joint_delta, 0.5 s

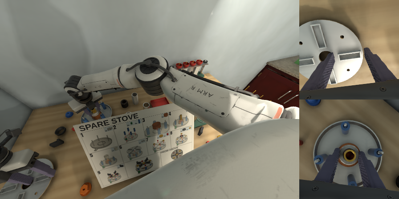R joints 88 -17 -114 43 -87 59 -140, 584 131 877, 29 12 -95, 40 -92 0, 44. L joints 97 70 -120 111 89 -74 34, 351 361 855, -16 1 -99, -11 -99 1, 70. Torso joints 401. Base. Head -24 49. Camera 142 -32 1367, 60 -27 -75, -41 -91 0

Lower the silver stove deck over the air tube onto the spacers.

R500500500501500500500511 L498499501500498500502473 B500500500
